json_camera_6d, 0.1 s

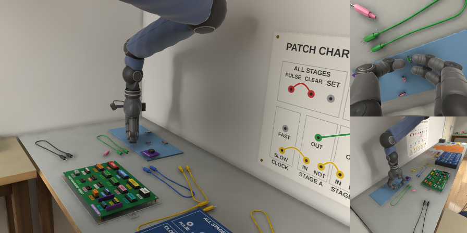R -168 94 1317, -4 95 30, -16 -30 94, 13, tips 0 -18 158, 15 17 160, -15 17 160. Camera 507, 4 -95 -30
{"arm": {"position": [-0.168, 0.094, 1.317], "rotation": [-0.986, 0.010, -0.164, -0.159, -0.302, 0.940], "gripper": 0.013, "thumb": [0.000, -0.018, 0.158], "index": [0.015, 0.017, 0.160], "middle": [-0.015, 0.017, 0.160]}}

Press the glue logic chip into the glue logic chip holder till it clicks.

{"arm": {"position": [-0.169, 0.100, 1.318], "rotation": [-0.986, 0.010, -0.164, -0.159, -0.302, 0.940], "gripper": 0.013, "thumb": [0.000, -0.019, 0.158], "index": [0.015, 0.016, 0.160], "middle": [-0.015, 0.016, 0.160]}}
